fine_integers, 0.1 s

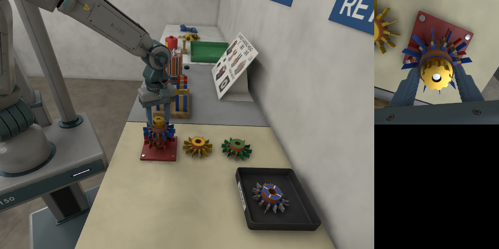R 198 410 140, 0 0 -100, -11 -99 0, 50. Base. Camera 717 172 551, -66 45 -60, 54 84 4
19779,40988,14024,31350,-1705,-22,4977,0,0,0

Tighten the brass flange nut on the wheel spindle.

19779,41008,14009,30902,5525,-15,4976,-5,10,-2
